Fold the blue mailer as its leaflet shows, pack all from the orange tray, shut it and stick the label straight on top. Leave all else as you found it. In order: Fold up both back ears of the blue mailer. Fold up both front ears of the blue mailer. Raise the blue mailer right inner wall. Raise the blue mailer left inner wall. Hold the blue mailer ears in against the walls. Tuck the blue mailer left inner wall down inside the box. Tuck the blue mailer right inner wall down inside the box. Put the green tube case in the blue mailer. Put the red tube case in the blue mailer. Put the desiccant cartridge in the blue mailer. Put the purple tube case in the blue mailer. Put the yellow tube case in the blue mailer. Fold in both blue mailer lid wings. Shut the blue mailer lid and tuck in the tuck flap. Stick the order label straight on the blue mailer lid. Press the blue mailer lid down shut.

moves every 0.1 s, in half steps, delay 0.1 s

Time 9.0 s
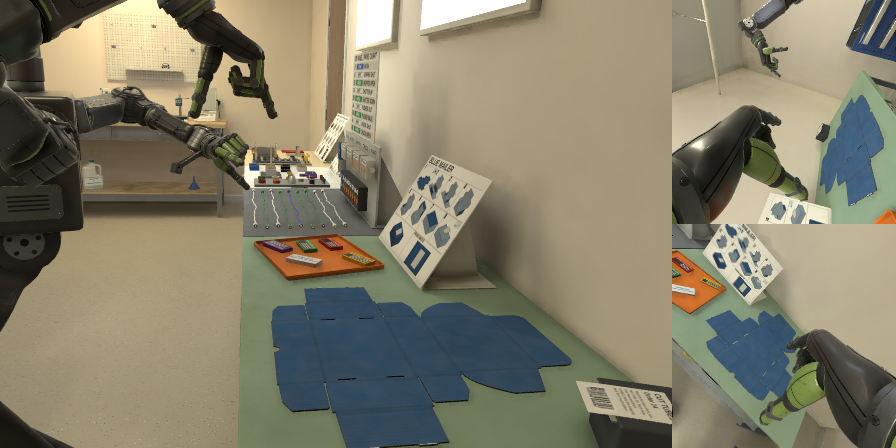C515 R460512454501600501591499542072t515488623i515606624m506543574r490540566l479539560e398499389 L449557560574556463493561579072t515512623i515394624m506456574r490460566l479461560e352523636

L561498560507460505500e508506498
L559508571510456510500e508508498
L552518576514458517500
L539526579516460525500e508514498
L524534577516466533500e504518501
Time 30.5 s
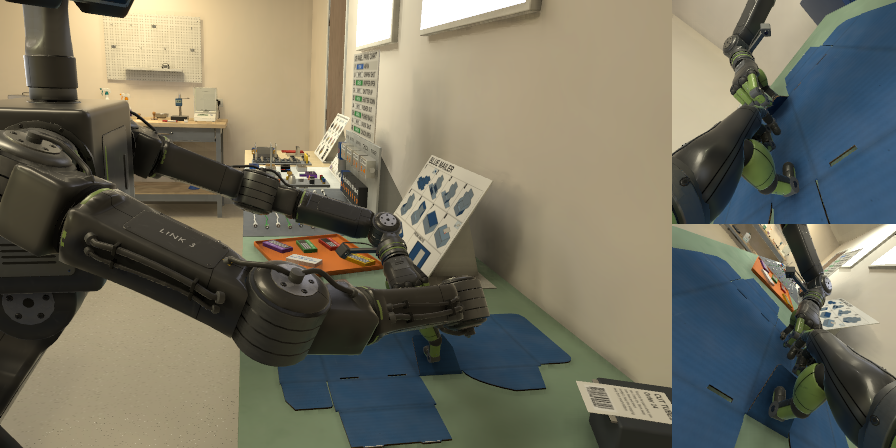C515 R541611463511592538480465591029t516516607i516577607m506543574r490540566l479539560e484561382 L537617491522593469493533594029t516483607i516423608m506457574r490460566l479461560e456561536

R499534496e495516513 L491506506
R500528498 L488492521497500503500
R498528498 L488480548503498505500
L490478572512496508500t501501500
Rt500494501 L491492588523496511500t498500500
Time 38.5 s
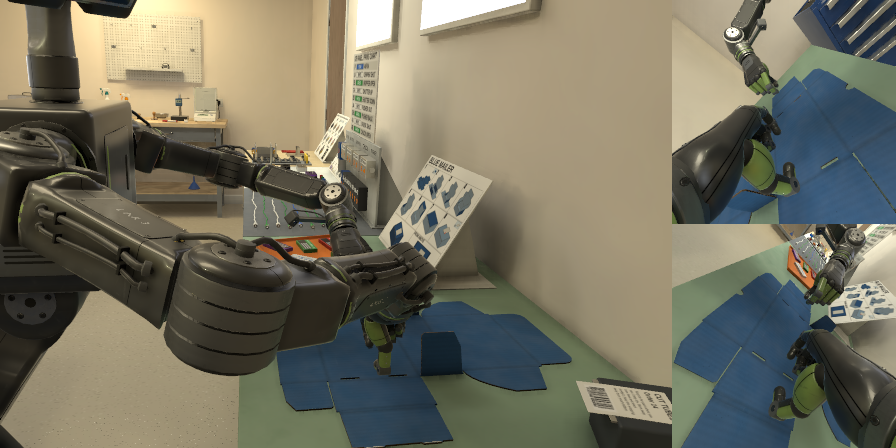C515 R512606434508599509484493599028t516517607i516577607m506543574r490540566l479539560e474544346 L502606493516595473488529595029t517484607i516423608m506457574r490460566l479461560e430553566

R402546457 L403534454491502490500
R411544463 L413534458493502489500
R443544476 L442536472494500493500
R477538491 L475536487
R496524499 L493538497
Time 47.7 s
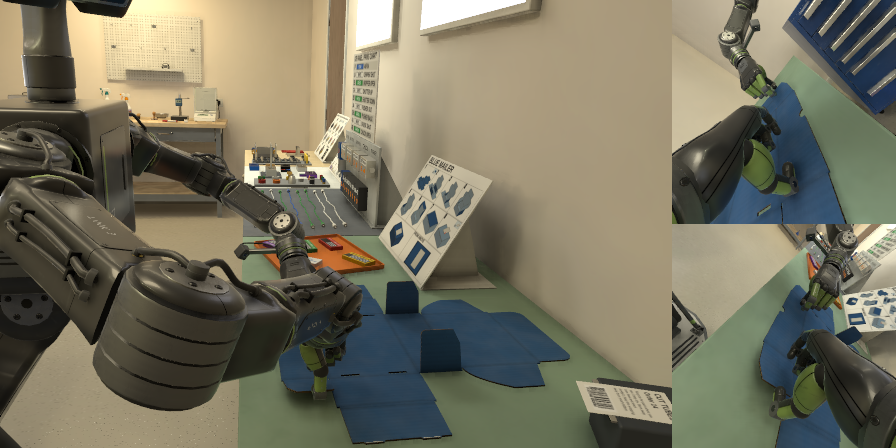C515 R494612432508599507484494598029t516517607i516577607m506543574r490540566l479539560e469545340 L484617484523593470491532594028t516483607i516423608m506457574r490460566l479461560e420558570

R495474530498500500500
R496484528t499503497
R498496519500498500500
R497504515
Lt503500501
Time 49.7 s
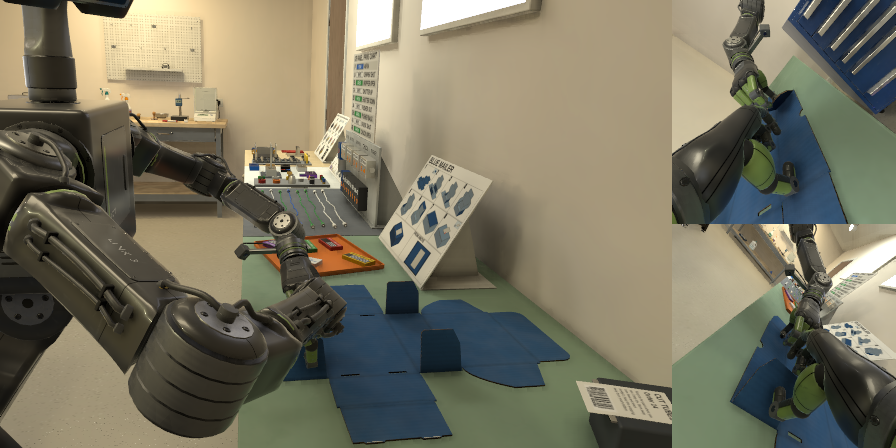C515 R490613456511592538479465591029t516516607i516577607m506543574r490540566l479539560e471558348 L485617484523593470491532594028t516483607i516423608m506457574r490460566l479461560e420558570

R501532494 L496508501
R502530498t501499499 L494496510
R500528498 L493482534499500504500t503502500e481482515
L491472559508498506500e476462522
R497524503t501494501 L492482582519496510500t499501500e473454525
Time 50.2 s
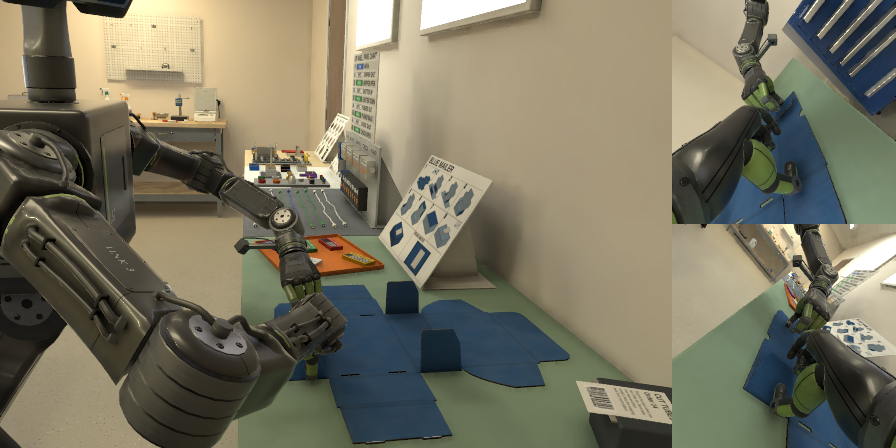C515 R490615455511592537479466592025t516520605i516577607m506543574r490540566l479539560e470559347 L483613493519595474489528595029t519484607i516423608m506457574r490460566l479461560e417554572

R497524505502498502500t501493501 L488502593526496515500t497499500
L490516592528496514500
Rt500492501 L494522579525496513500
L496526546516498509500
Rt500492501 L501526512
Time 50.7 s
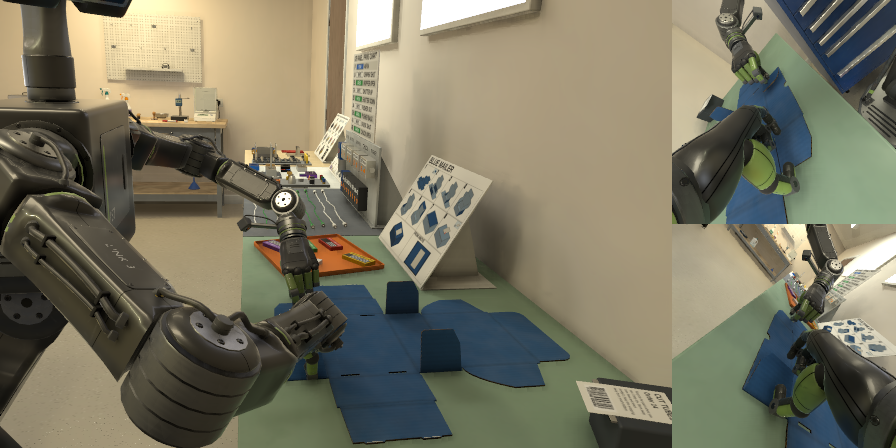C515 R490615455511592536479466592027t516519606i516577607m506543574r490540566l479539560e470559348 L479618513510599494485508599028t516483607i516423608m506457574r490460566l479461560e412548575

L504518489502500502500
L507506478
L506500474
L506500474
L505500476t499498499
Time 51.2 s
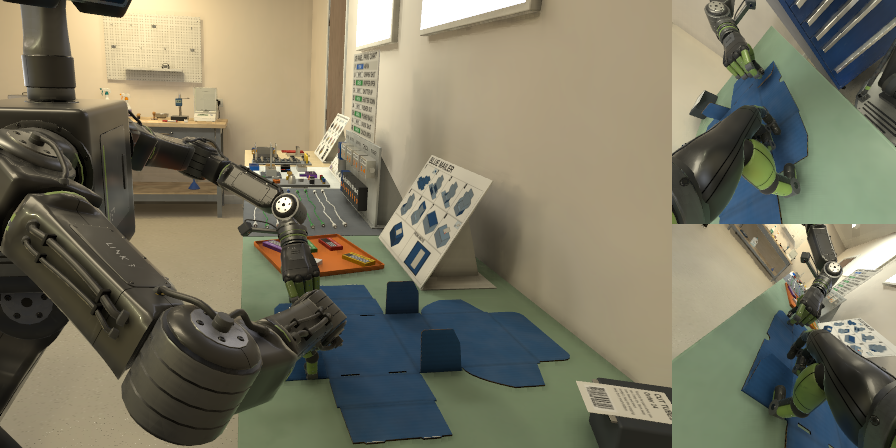C515 R490615456511593536479467592028t516517606i516577607m506543574r490540566l479539560e470559348 L480619510510599495484506599032t517486608i516423608m506457574r490460566l479461560e415549574

Rt500493501 Lt499496498
Lt499495498
Lt499494497
Lt499493497
Lt498492497
Lt498492496
L503500485t498491496
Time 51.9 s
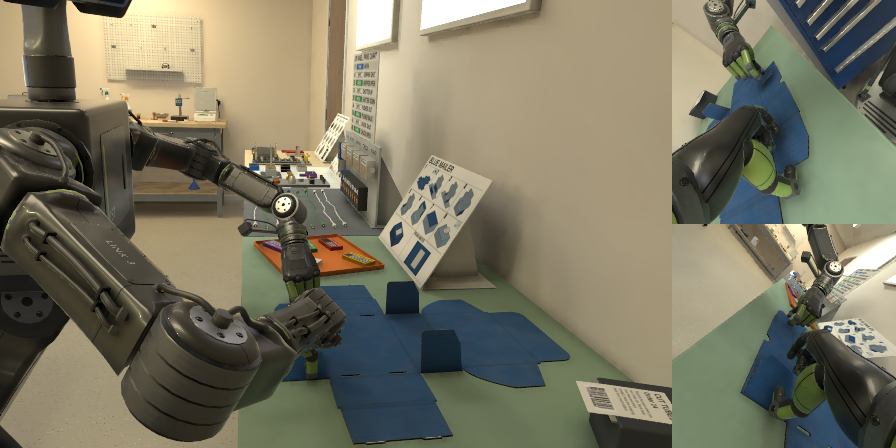C515 R491614455512593536479467592030t515515607i516577607m506543574r490540566l479539560e470558348 L480619509510599496484506599030t516485608i516423608m506457574r490460566l479461560e415549574

L504496491
Rt502496500 L504494491t498493496
L504492489
Rt503496500
Rt503497500 Lt498495496
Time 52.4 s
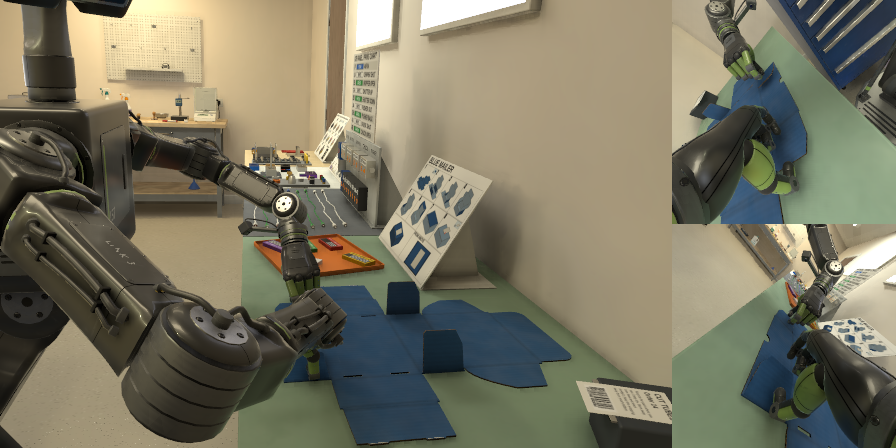C515 R491614455512593536479467592030t515516607i516577607m506543574r490540566l479539560e470558348 L480619510510599495484506599028t516482607i516423608m506457574r490460566l479461560e415549574

hold
hold
L505494487t498496496
R493528504t503497500 L505492485
L505488485
L504488483
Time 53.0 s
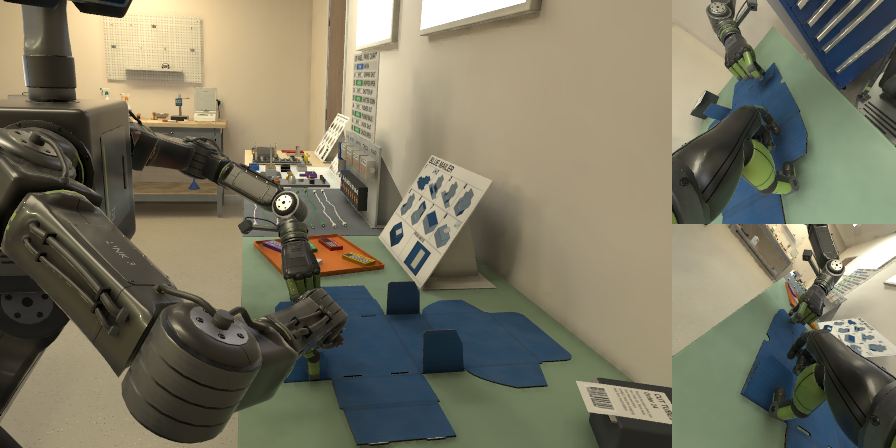C515 R491614455512593536479467592029t516516607i516577607m506543574r490540566l479539560e470558347 L480618510510599495484506598027t516482606i516423608m506457574r490460566l479461560e414549575

L504488483t498497496
L504488481
hold
Lt498497497
Rt503497501
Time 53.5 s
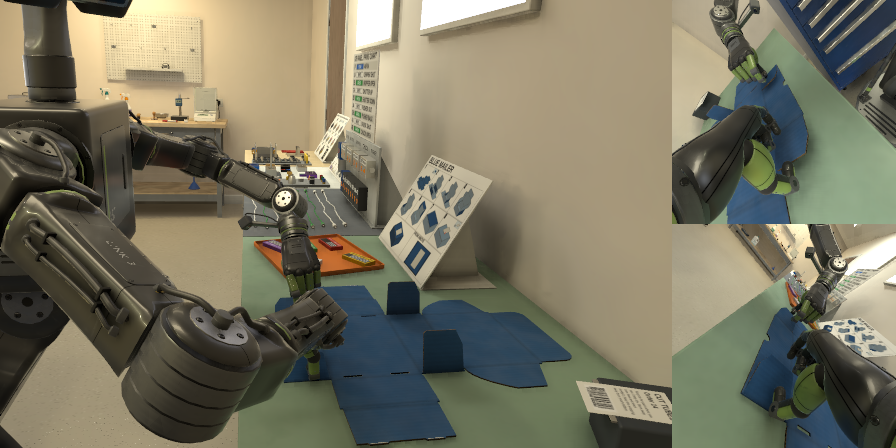C515 R491614455512593536479467592029t516516607i516577607m506543574r490540566l479539560e470558347 L480616510510599495484506599028t516483606i516423608m506457574r490460566l479461560e414548575

Lt498498497
hold
Rt504498501 L504494483
L504488481
L503486479t498497497e508490500
L505484476
L506480472t498497497
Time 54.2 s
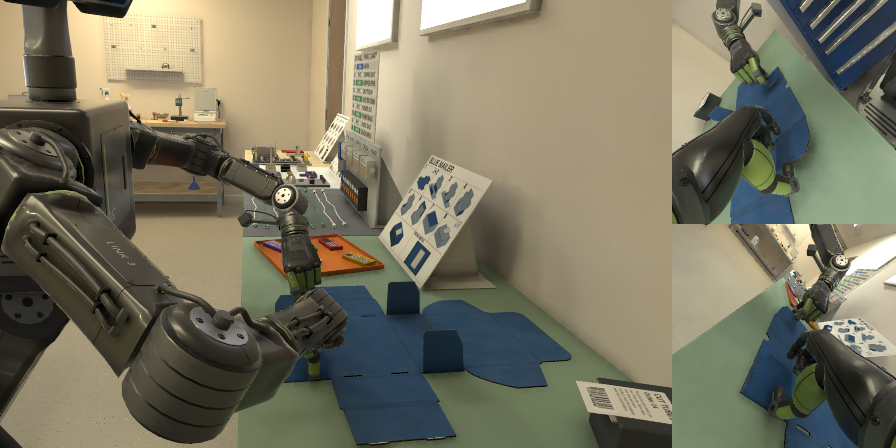C515 R491614455512593536479467592029t516517607i516577607m506543574r490540566l479539560e470558347 L481613509510599496484506598029t516483606i516423608m506457574r490460566l479461560e415546575

L505476466500502500500
Rt503498501 L505486470
hold
L502506483498502502500
hold
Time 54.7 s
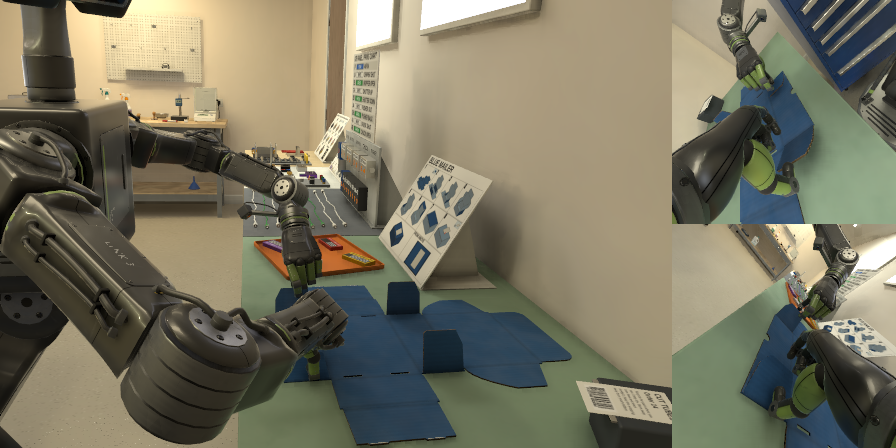C515 R491614455512593536479467592029t516517607i516577607m506543574r490540566l479539560e470559348 L481609506510599497484504599028t516483606i516423608m506457574r490460566l479461560e417545575

hold
L504498472498502500500t499497498
L507486457500502502500
L508482445498502502500
L509488441494502501500
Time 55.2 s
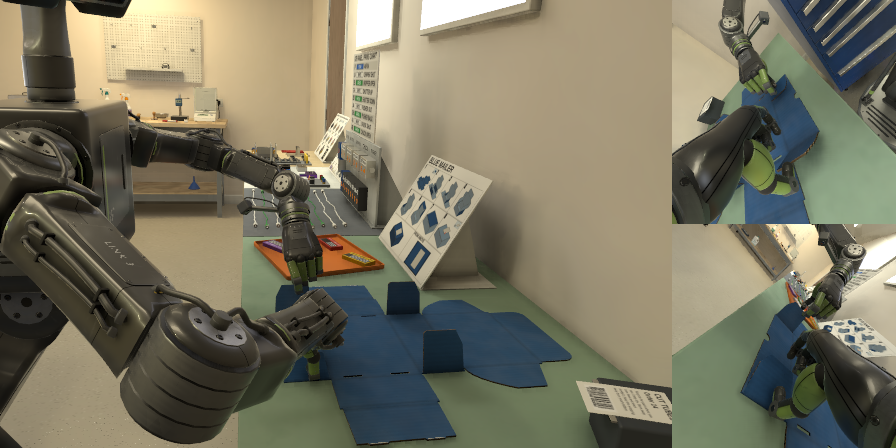C515 R491615455512593536479467592028t516517606i516577607m506543574r490540566l479539560e470559348 L482603499510599498484503599025t514480605i516423608m506457574r490460566l479461560e420544574

L509498442488502501500t500500499
L510506444484502500500
L509512451479502499500t502504501
Rt503496501 L507518457472504496500t502505501
L504526470466506485500t502506501
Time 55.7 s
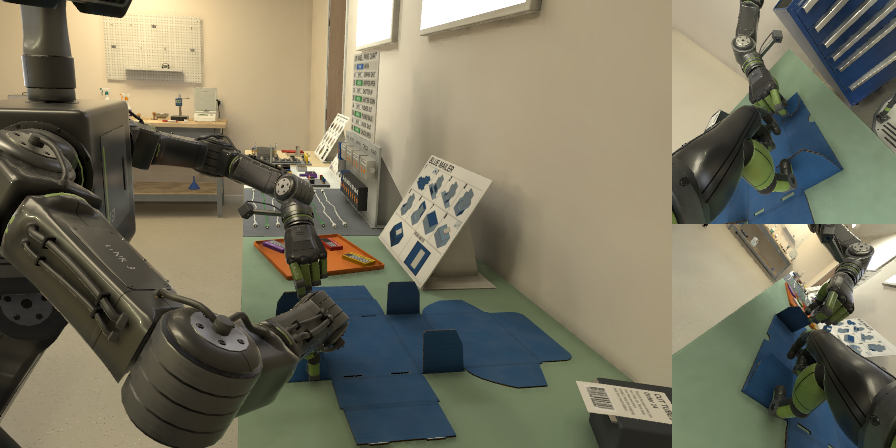C515 R491615455512592536479467592027t516518606i516577607m506543574r490540566l479539560e470559348 L484605485513597480487521597026t516481606i516423608m506457574r490460566l479461560e425549570

Rt503495502 L502532483464504477500t501505501
L500538500478502483500
L499544513
L501542514e491514498
L500538510
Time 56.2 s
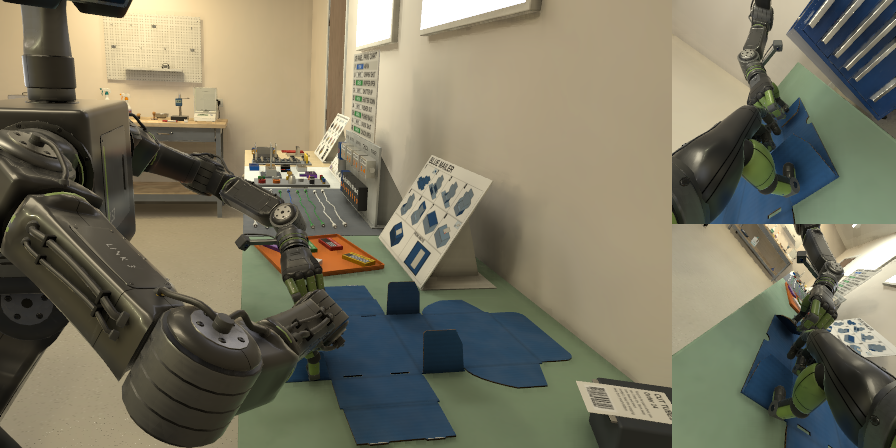C515 R491614455512593536479467592028t516517606i516577607m506543574r490540566l479539560e470559348 L484615485522592467492535593029t516484607i516423608m506457574r490460566l479461560e419559570

L501534506
L500532502500498500500
L500528502
R493526506 L500524500
R495514503 L502512502
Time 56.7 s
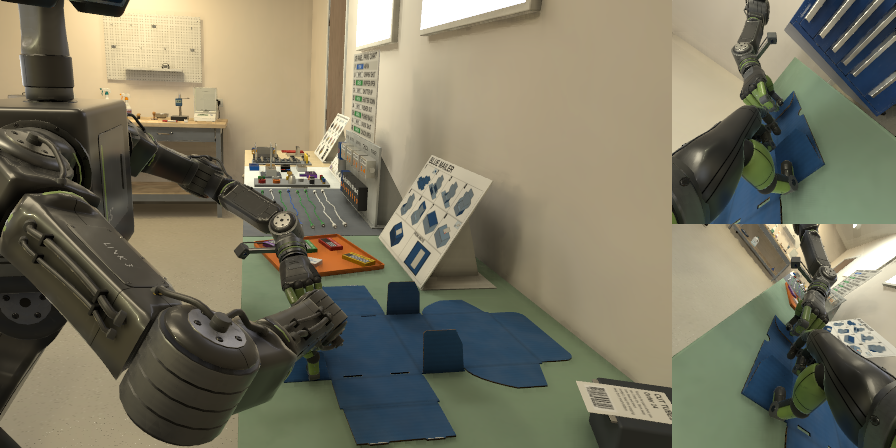C515 R491614455512592536478467592029t515517607i516577607m506543574r490540566l479539560e470559348 L484617486523592469491534594026t515480606i516423608m506457574r490460566l479461560e419559570

R494498501e497500497 L501496504t502506501
R501470496501500504500t504496501e502480491 L501470512498502502500
R509442484493502506500e507458486 L504444519503500503500t502506500
R530426462481504506500t500499500e514438489 L524428525517496512500t501501500i500501500
R550432441470504505500t498503499 L549430526531494520500t499499499
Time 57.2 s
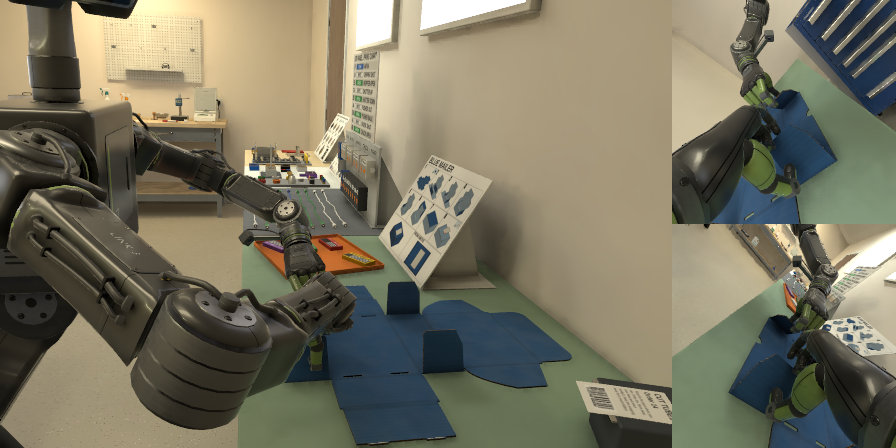C515 R494605451508595530481472594032t519513608i516577607m506543574r490540566l479539560e472550346 L487608490518595474488528595031t517486607i516423608m506457574r490460566l479461560e420553572

R571454426472504502500t497503499 L581448506533492517500t499498499
R578480419481502498500t498503499 L598476482529492512500
R575504413487502499500 L592516473524494507500e596488437
R569520408490502500500 L572548475519496502500
R563530408492500500500 L538572487512498499500
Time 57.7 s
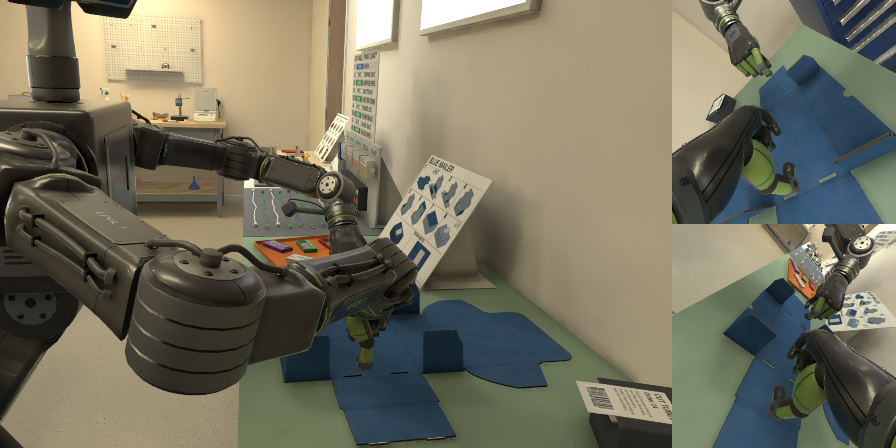C515 R514601429508599513483489598029t516517607i516577607m506543574r490540566l479539560e471544342 L509606489508600499481502598028t516483607i516423608m506457574r490460566l479461560e443547559

R558536411492500502500e495506497 L509582496
R544552422494500501500 L497568503
R528566436 L497544503
R512562462 L498520500
R503544487
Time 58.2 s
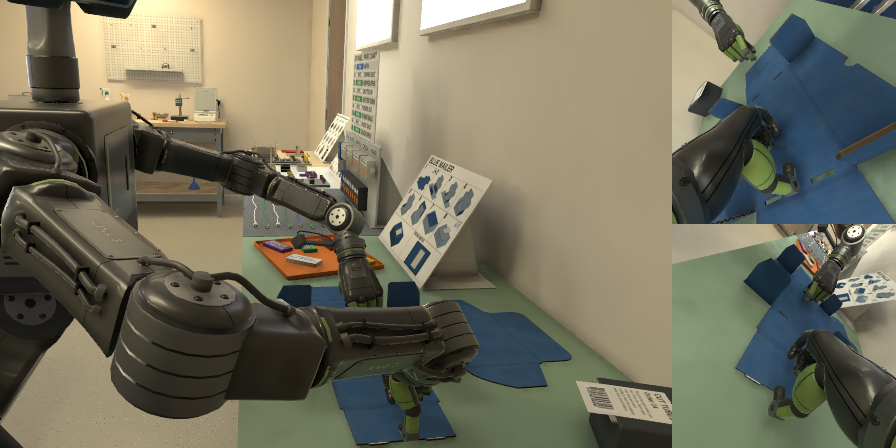C515 R524616410507599509483492598028t516517607i516577607m506543574r490540566l479539560e469549342 L511620489509600502481500598028t517483607i516424607m506457574r490460566l479461560e445554555

R498522509 Lt499500500
R497506521 Li500499500
R494504528498500500500
R494502526
R492502520 L498510498498500500500
